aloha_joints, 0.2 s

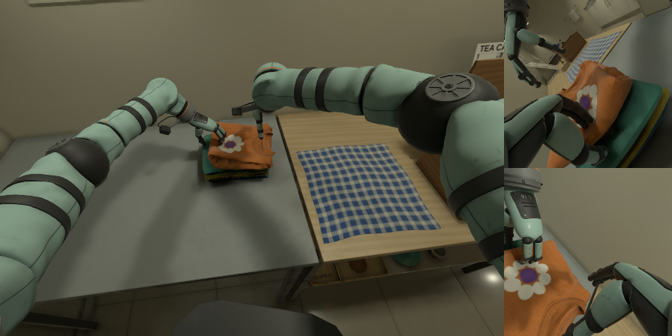R joints 102 15 -101 56 93 -53 73, 626 69 165, 0 -1 -100, 96 27 -1, 81, tips 13 -11 103, 18 89 104, 4 89 105. L joints 65 37 -48 40 129 -83 -57, 617 219 79, 5 -4 -100, -15 99 -4, 37, tips 13 -14 104, 18 -64 105, 4 -64 105. Torso joints 274. Base. Head 8 46. Camera 122 12 596, 62 10 -78, 14 -99 -1
[1.140, 0.651, -0.834, 0.695, 2.251, -1.457, -0.996, 0.46, 0.013, -0.014, 0.104, 0.018, -0.064, 0.105, 0.004, -0.064, 0.105, 1.787, 0.266, -1.769, 0.969, 1.628, -0.931, 1.267, 1.00, 0.013, -0.011, 0.103, 0.018, 0.089, 0.104, 0.004, 0.089, 0.105, 0.274, 0.000, 0.000, 0.000, 0.139, 0.803]

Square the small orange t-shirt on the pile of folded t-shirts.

[1.145, 0.637, -0.832, 0.671, 2.253, -1.466, -1.010, 0.35, 0.013, -0.016, 0.104, 0.018, -0.061, 0.105, 0.003, -0.062, 0.105, 1.787, 0.265, -1.768, 0.967, 1.630, -0.931, 1.264, 1.00, 0.013, -0.011, 0.103, 0.018, 0.089, 0.105, 0.004, 0.089, 0.105, 0.274, 0.000, 0.000, 0.000, 0.138, 0.803]
